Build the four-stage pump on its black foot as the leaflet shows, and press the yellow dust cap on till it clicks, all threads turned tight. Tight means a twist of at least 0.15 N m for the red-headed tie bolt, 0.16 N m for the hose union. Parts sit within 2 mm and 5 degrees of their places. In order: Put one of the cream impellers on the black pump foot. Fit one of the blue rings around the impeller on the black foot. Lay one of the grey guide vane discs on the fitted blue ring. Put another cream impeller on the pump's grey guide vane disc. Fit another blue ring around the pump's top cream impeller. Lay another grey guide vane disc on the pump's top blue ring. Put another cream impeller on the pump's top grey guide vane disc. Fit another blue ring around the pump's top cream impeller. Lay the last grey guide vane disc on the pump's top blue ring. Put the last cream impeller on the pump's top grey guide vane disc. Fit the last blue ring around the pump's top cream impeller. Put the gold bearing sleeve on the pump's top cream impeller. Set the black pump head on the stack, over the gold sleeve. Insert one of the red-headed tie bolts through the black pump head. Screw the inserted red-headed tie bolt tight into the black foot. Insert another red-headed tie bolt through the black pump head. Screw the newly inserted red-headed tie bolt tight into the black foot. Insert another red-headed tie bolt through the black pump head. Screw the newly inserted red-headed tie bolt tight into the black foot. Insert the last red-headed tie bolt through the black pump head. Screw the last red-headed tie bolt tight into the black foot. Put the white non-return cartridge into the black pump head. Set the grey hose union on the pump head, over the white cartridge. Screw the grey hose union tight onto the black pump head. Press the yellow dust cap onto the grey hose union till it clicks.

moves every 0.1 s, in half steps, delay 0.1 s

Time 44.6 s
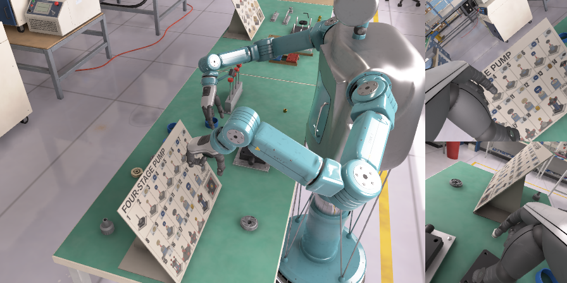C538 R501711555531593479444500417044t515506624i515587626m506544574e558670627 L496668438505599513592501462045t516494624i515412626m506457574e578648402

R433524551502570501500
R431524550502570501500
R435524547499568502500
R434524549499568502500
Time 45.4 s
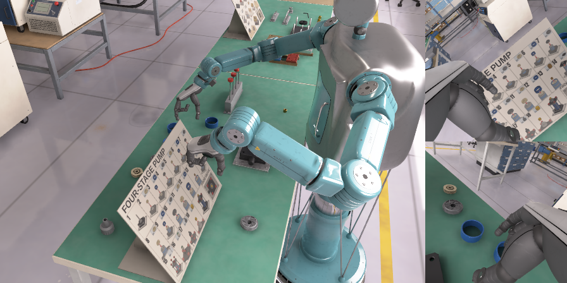C538 R471721576498593462400500505044t515506625i515587626m506544574e560673627 L496668438505599513592501462045t516494624i515412626m506457574e578648402

R448520536500554500500
R462516525502540501500
R480508512502522501500
R494502503502508501500
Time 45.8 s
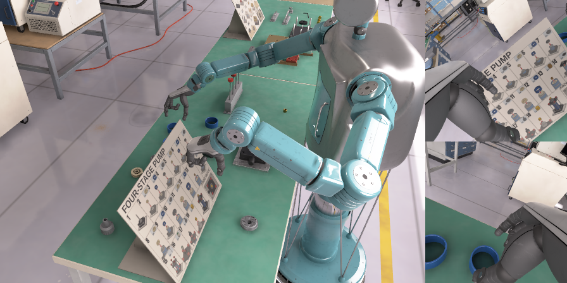C538 R460725584485592465408500540044t515506625i515587626m506544574e557674620 L496668438505599513592501462045t516494624i515412626m506457574e578648402

hold
hold
hold
hold
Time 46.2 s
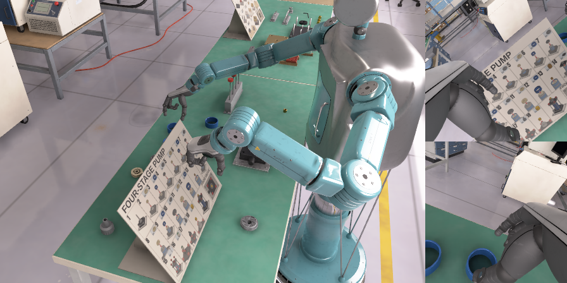C538 R460725584484593466409500541044t515506625i515587626m506544574e557674620 L496668438505599513592501462045t516494624i515412626m506457574e578648402

R501536498
R500570500501500498500
R500576500e497516471
R498556499e497510476
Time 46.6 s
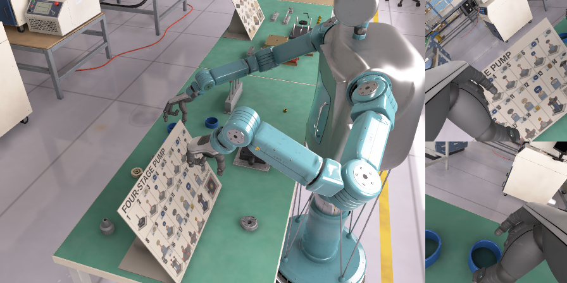C538 R460736584485593466409501541044t515506625i515587626m506544574e557677616 L496668438505599513592501462045t516494624i515412626m506457574e578648402

R500532500e498506486
hold
hold
hold
Rt500504500i500496500
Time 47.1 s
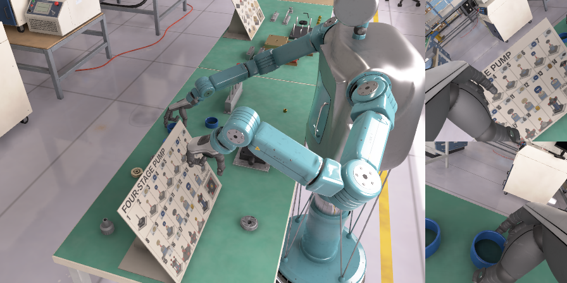C538 R460740584485593466409500541044t515506625i515587626m506544574e556678614 L496668438505599513592501462045t516494624i515412626m506457574e578648402

hold
Rt500504500
Rt500504500i500496500
Ri500496500
Rt500503500i500496500
Rt500501500i500498500
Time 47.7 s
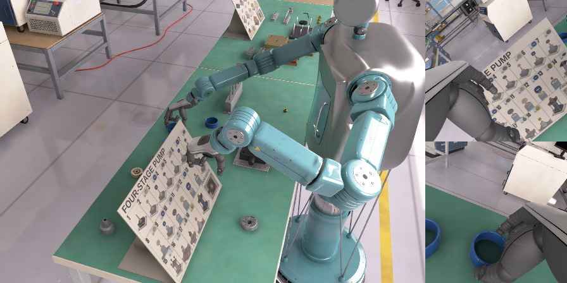C538 R460740584485593466409500541036t515511625i515581626m506544574e556678614 L496668438505599513592501462045t516494624i515412626m506457574e578648402

Rt500508499i501492499m500500498
Rt501514498i502487498m500500497
Rt501515498i502485498m500500497
R500498500t501517498i501483498m500500497
R500494500t501517498m500500497
R500482500m500500497
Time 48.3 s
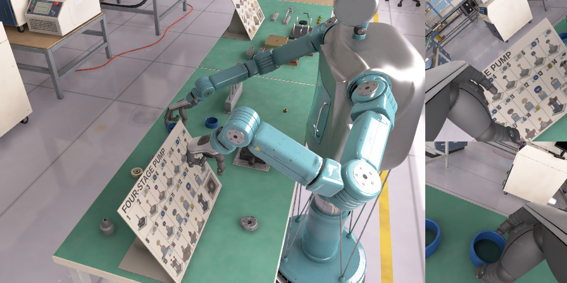C538 R460740584485593466409500541034t515513624i515579625m506544570e556678614 L496668438505599513592501462045t516494624i515412626m506457574e578648402

R501466498m500500497
R507442495500494500500
R517420493500486500500m500500497
R532402485500474500500
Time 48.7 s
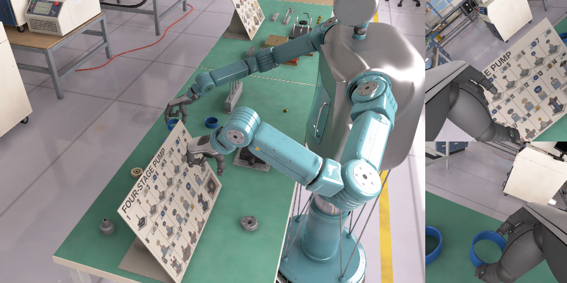C538 R461730583486593466408500539034t515513624i515579625m506544567e557675621 L496668438505599513592501462045t516494624i515412626m506457574e578648402

R548392477500462500500m500500497e514458564
R554388474498456499500e512452560
R555386472498454499500e508452549
R556388470499454497500m500501498e503452538
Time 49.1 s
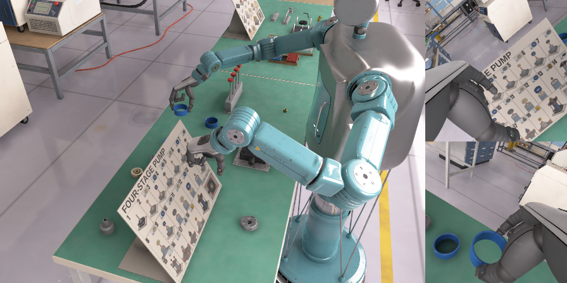C538 R471707578495593463401500513034t515513624i515579625m506544564e560666633 L496668438505599513592501462045t516494624i515412626m506457574e578648402

R556388470501454498500
R567400467500454500500
R582418459498452499500
R597452451499452497500
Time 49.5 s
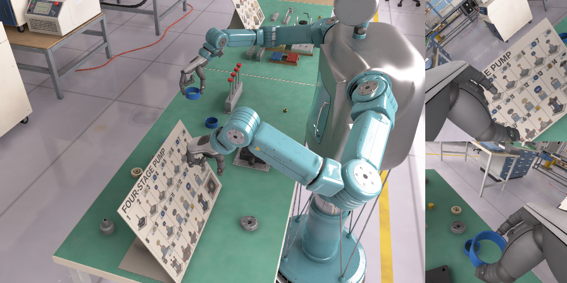C538 R485685571507593464402499479034t515513624i515579625m506545562e561658639 L496668438505599513592501462045t516494624i515412626m506457574e578648402

R607480445499452497500
R612498441499454497500
R614504442498456499500
R613518443499454497500e509512505
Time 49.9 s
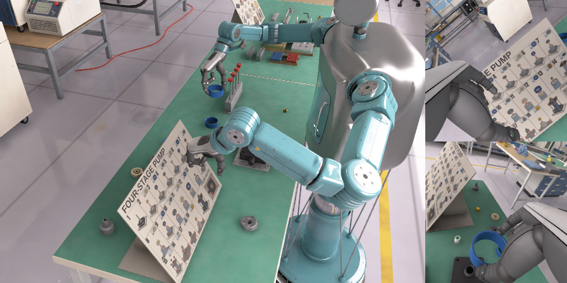C538 R509681560519593468415500448034t515513624i515579625m506545562e564659642 L496668438505599513592501462045t516494624i515412626m506457574e578648402

R610532444501454498500e505516498
R605546444499454497500e505528491
R600552446498456499500e503534486
R583546457498466499500
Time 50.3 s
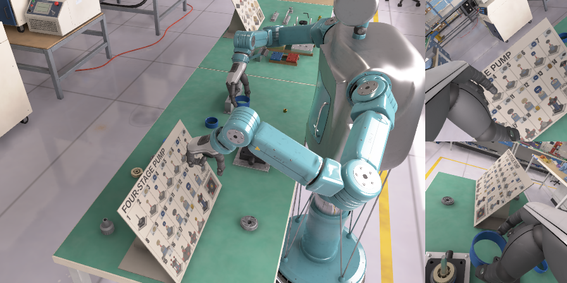C538 R532689548529593477437500423034t515513624i515579625m506545562e565665640 L496668438505599513592501462045t516494624i515412626m506457574e578648402

R559532470498476499500
R531516484501486498500
hold
hold
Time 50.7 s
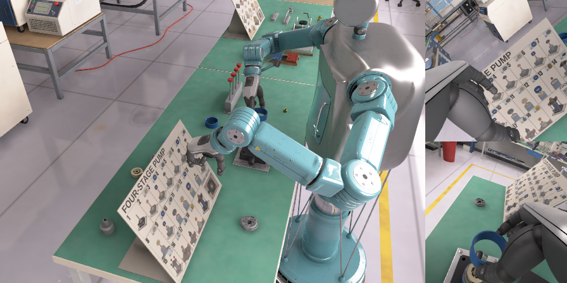C538 R543695543532593482449500414034t515513624i515579625m506545562e565667638 L496668438505599513592501462045t516494624i515412626m506457574e578648402

R498500499498500499500
hold
R500500500
hold
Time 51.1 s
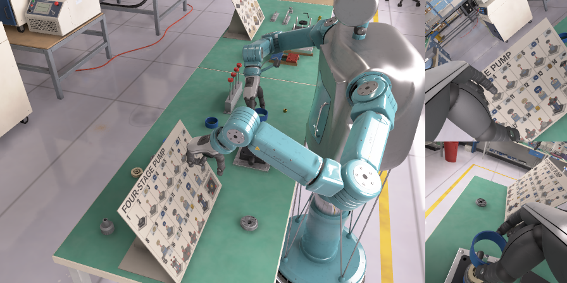C538 R543695543533593481449500414034t515513624i515579625m506545562e565668638 L496668438505599513592501462045t516494624i515412626m506457574e578648402

R496504498
R494508495
R496520495498500499500
R498532499
R499552502
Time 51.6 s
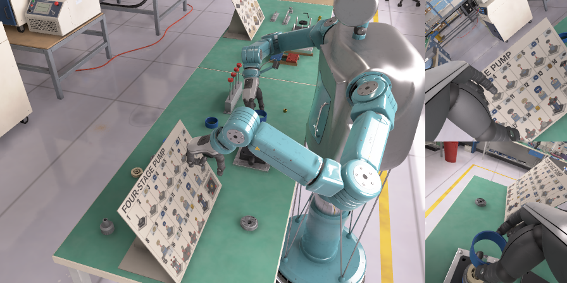C538 R542698542533592480449500414034t515513624i515579625m506545562e566670638 L496668438505599513592501462045t516494624i515412626m506457574e578648402

R500566500
R500574500
R500576500
R500564500
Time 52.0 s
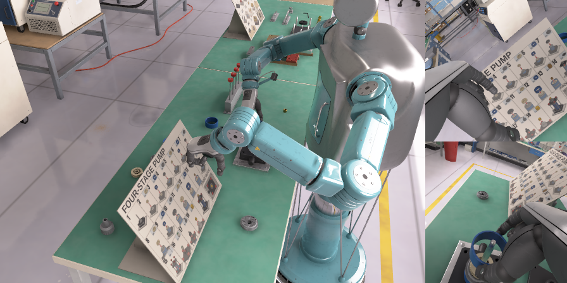C538 R542712542533592480449500414034t515513624i515579625m506545562e570676637 L496668438505599513592501462045t516494624i515412626m506457574e578648402

R500546500
R500524500
hold
R500500500
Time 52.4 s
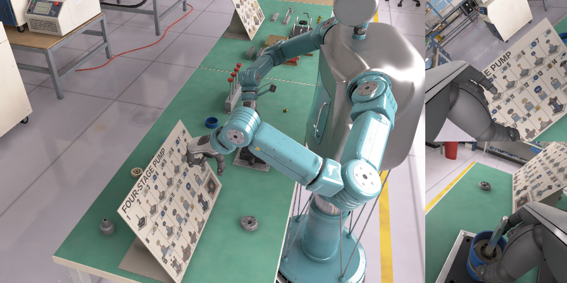C538 R542720542533592480449500414034t515513624i515579625m506545562e572678636 L496668438505599513592501462045t516494624i515412626m506457574e578648402

hold
R500500500
R500504500
R500508500
R500510500
R500508500
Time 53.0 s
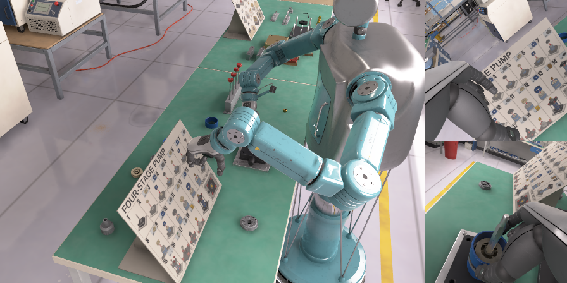C538 R542722542533592480449500414034t515513624i515579625m506545562e572679636 L496668438505599513592501462045t516494624i515412626m506457574e578648402

hold
R499502502
hold
hold
Rt500513499i501488499
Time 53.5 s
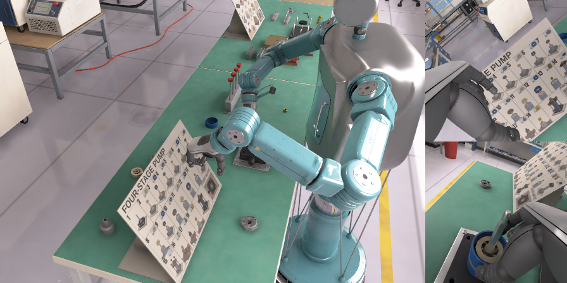C538 R542722542533592480449500414036t515512624i515580626m506545562e572679636 L496668438505599513592501462045t516494624i515412626m506457574e578648402

Rt500504500i500496500
Rt500499500i500501500
Rt500499500i500501500
Rt500498500i500502500
Rt500498500i500502500
R501498498t500494500i500506500m500500502
R500494500t500495500m500499506 L502504501
R493482505t500497500m500498507 L516526508501508498500
R481466510m500499508 L533554515501518498500e534498486
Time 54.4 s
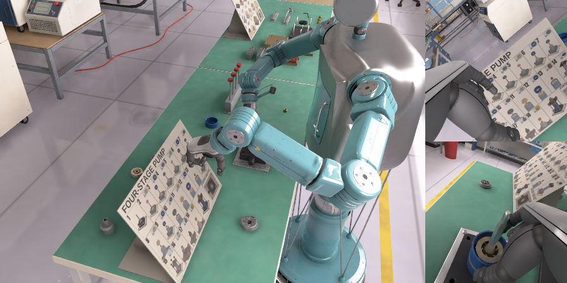C538 R542721542533592480449500414044t515506624i515587626m506544566e572678636 L496669438505599513592501461045t516494624i515412626m506457574e579649401

R465444520m500500506 L548580520501526498500e548498482
R450428531 L559596526503532499500e550494481
R444424543502504501500m500500502 L561606530503534499500
R446426557501508503500 L561606530501534498500
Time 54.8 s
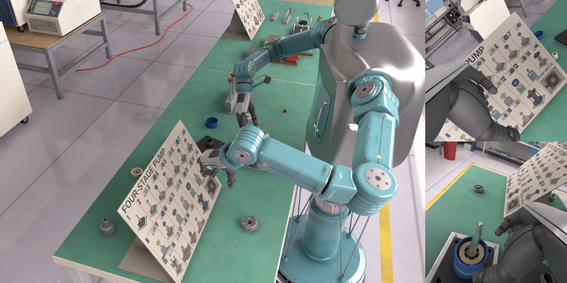C538 R533709548533592480449500414044t515506624i515587626m506543573e568671639 L507687443508599512582500443045t516494624i515412626m506457574e589648398

R453436582504516505500m500500501 L563604530501536498500
R464446601506524505500 L564604529503536499500
R467452607506528505500e547448558 L563604530503534499500
R466454609508528506500 L561602530501532498500
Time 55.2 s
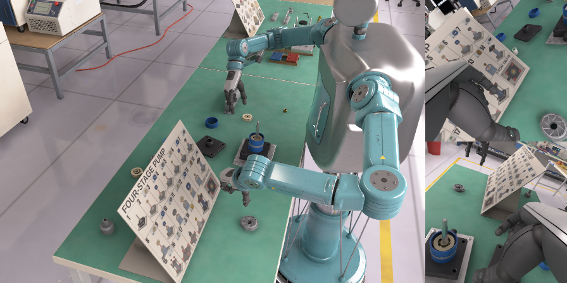C538 R524696566526594479437500422044t515506624i515587626m506543574e575661649 L521710449512599511564500424045t516494624i515412626m506457574e593650397

R466452609507528508500 L551584524501528498500
R468454610508528506500 L536560517501520498500
R468454610508528506500 L519530507500510500500
R466454609509528505500
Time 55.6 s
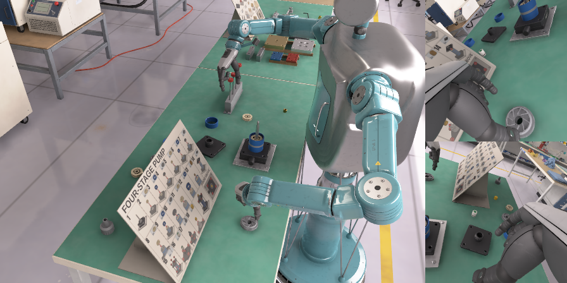C538 R516685590517596479422500437044t515506624i515587626m506543574e585652658 L531726454515598509550500413045t516494624i515412626m506457574e594655398

R466454609509528505500 L500500500
R466454609509528505500
R466454609509528505500
R466454604509528505500
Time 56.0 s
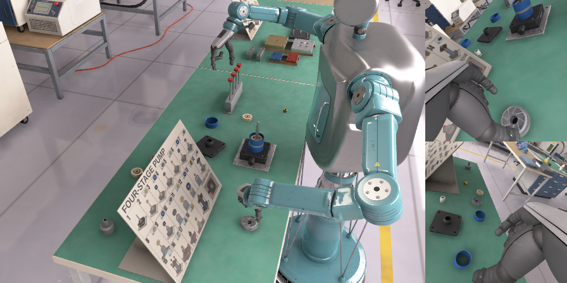C538 R509675614509598482411500455044t515506624i515587626m506543574e590646661 L531726454515599509549500413045t516494624i515412626m506457574e594655398

R472462585509524505500
R480474560507516504500
R491488531504508502500
hold
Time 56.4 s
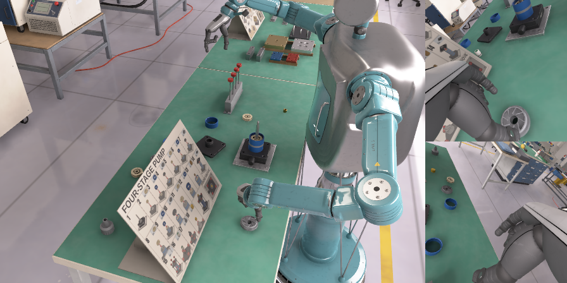C538 R503668630504599486405500469044t515506624i515587626m506543574e590644661 L531726454515599509549500413045t516494624i515412626m506457574e594655398

R500500500
hold
L500506500
L500536500
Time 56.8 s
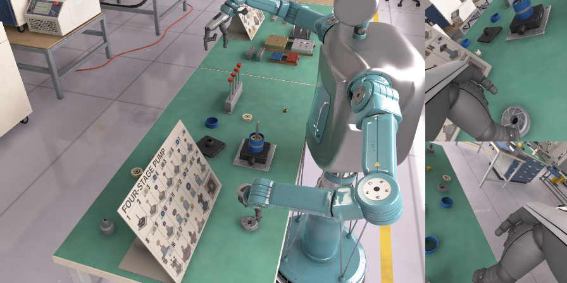C538 R503668630504599486405500469044t515506624i515587626m506543574e590644661 L531726454514599509549500413045t516494624i515412626m506457574e594656399

L500566500
L500570500
L500556500
L500530500498502499500
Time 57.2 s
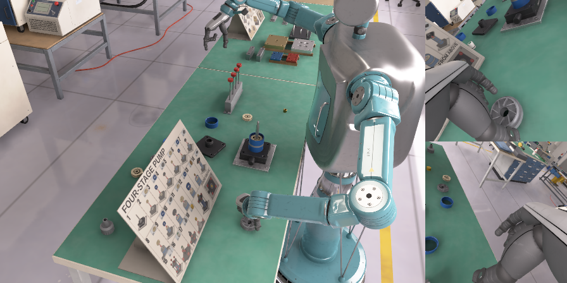C538 R503668630504599486405500469044t515506624i515587626m506543574e590644661 L531740454515599509549500413045t516494624i515412626m506457574e593664402

L500510500
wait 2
Lt500497500i500502500
Lt500495500i500504500
Li500505500
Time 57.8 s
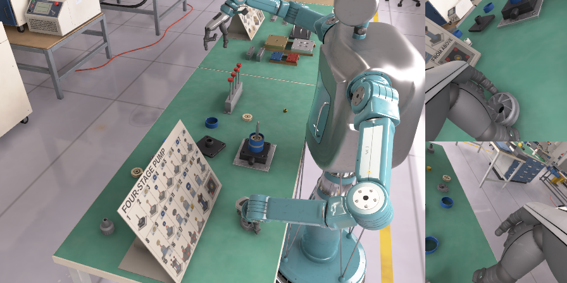C538 R503668630504599486405500469044t515506624i515587626m506543574e590644661 L531741454515599508549500413042t516492624i515414626m506457574e592665402

Lt500496500i500504500
Lt500496500i500505500
Lt500496500i500505500
Li500501500
Lt500496500i500505500
Lt500490499i500511499m500500497
Lt500485498i501516498
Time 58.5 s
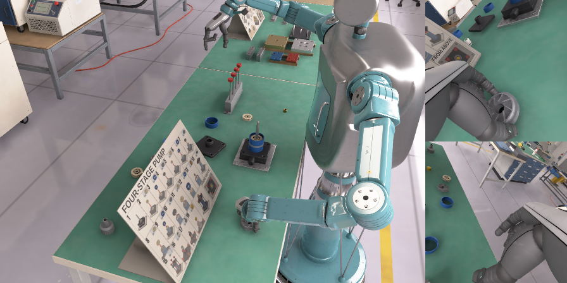C538 R503668630504599486405500469044t515506624i515587626m506543574e590644661 L531741454515599508549500413035t515488624i515420626m506457574e592665402

L500498500t501485498m500500497
L500492500t501483498i502517497m500500497
L500480500m500500497
L499468502m500500497
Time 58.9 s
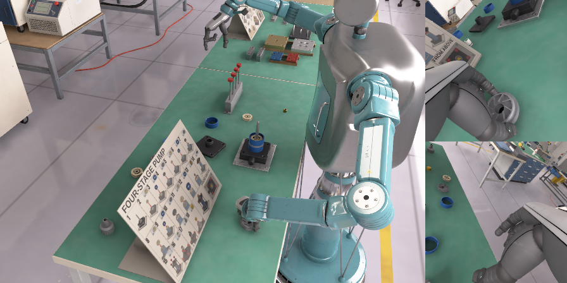C538 R503668630504599486405500469044t515506624i515587626m506543574e590644661 L531739454515599508549499413033t515487624i515421625m506457569e592664401

L501446507m500500497
L502424517
L507404535i501516498m500500497
L507394551
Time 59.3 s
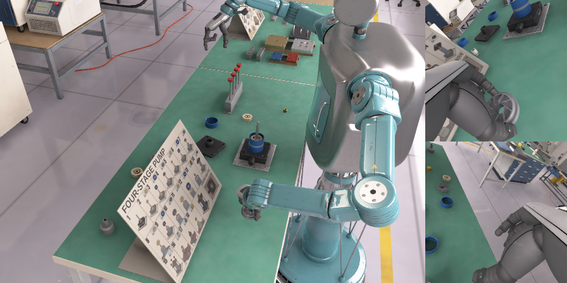C538 R503668630504599486405500469044t515506624i515587626m506543574e590644661 L531723458515599508549499413033t515487624i515421625m506457566e593656399

L508390558
L509390561m500499498
L509390561
L508392563
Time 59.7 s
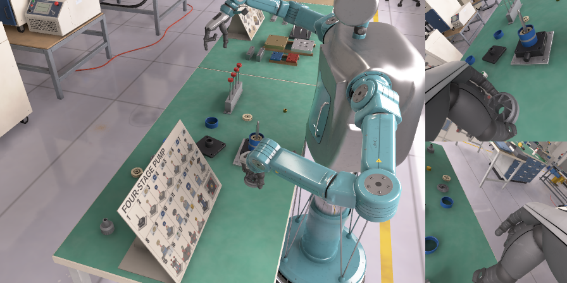C538 R503668630504599486405500469044t515506624i515587626m506543574e590644661 L533700471515599507549499413034t515487624i515421625m506456564e590652399

L511402571
L513418583e429520533
L515450602
L515480618
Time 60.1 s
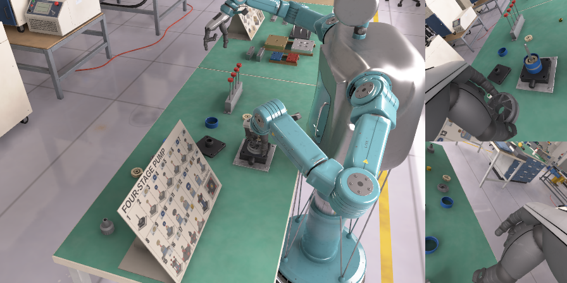C538 R503668630504599487405500469044t515506624i515587626m506543574e590644661 L536683489515599507549499413034t515487624i515421625m506456563e575657406

L517496624
L517504624
L518518622502498501500
L517532619
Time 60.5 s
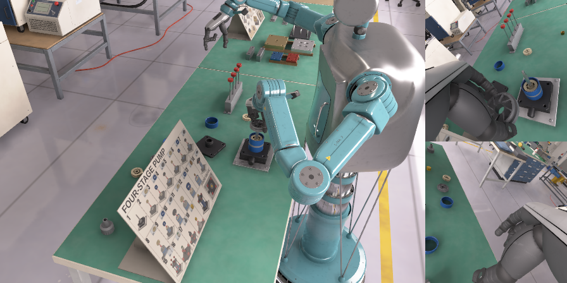C538 R503668630504599487405500469044t515506624i515587626m506543574e590644661 L540684516515599507549499413034t515487624i515421625m506456563e556666426

L515544614
L515552607
L513546588
L510534564
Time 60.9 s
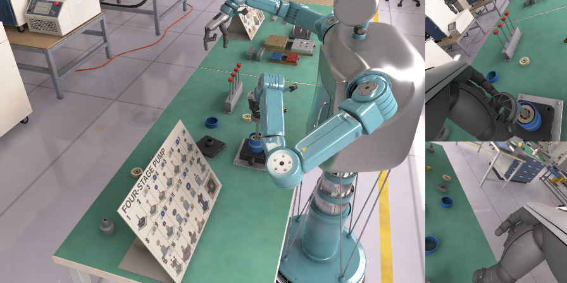C538 R503668631504599487405500469044t515506624i515587626m506543574e590644661 L543693538515599508549499413034t515487624i515421625m506456563e549674446

L504520531
hold
hold
hold
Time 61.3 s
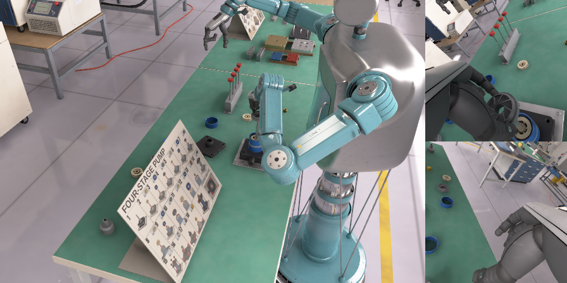C538 R503668630504599486405500469044t515506624i515587626m506543574e590644661 L544696542515599508549500413034t515487624i515421625m506456563e549676450

L500506500
L498512499499500502500
L498520499
L498528499
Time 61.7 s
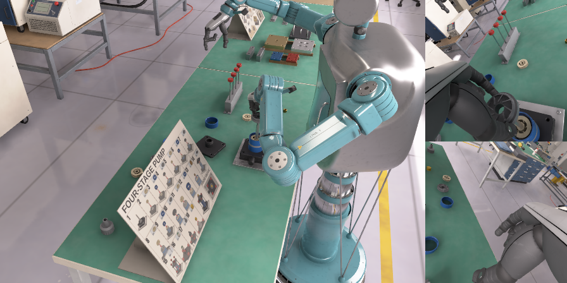C538 R503668630504599486405500469044t515506624i515587626m506543574e590644661 L543698542514599508549500413034t515487624i515421625m506456563e550677449

L500542500
L501554498
L501560498
L500560500
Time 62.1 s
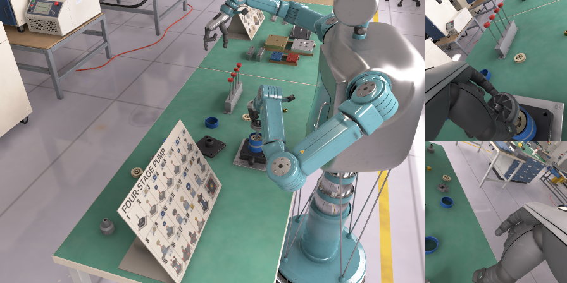C538 R503668630504599486405500469044t515506624i515587626m506543574e590644661 L543709542514599508549500413034t515487624i515421625m506456563e554682447

L500548500
L500532500
L500516500
hold
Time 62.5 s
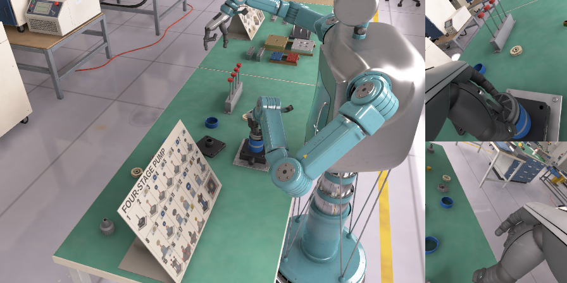C538 R503668630504599486405500469044t515506624i515587626m506543574e590644661 L543717542514599508549500413034t515487624i515421625m506456563e557685446

hold
L500502500
L500504500
L500506500
L498506499
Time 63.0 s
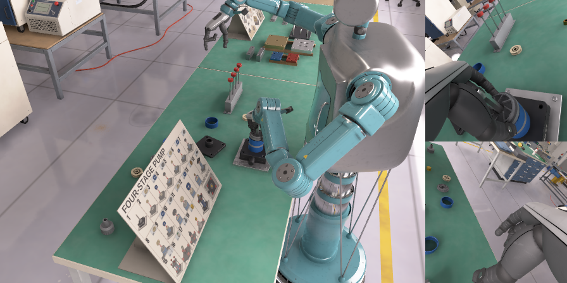C538 R503668630504599486405500469044t515506624i515587626m506543574e590644661 L543717542514599508549500413034t515487624i515421625m506456563e557685446

L498506499
L500506500
hold
hold
Rt500502500i501499500 Lt501487499i501512499
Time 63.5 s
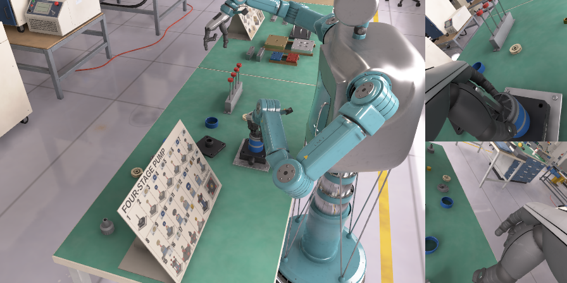C538 R503668630504599486405500469044t515506624i515587626m506543574e590644661 L543718542514599508549500413034t515487624i515421625m506456563e557686446

Rt500505500i501496500 Lt500496500i500504500
Lt500501500i500499500
Rt500504500i500496500 Lt500501500i500499500
Rt500499500i499500500 Lt500502500i500498500
Rt500504500i500496500 Lt500502500i500498500
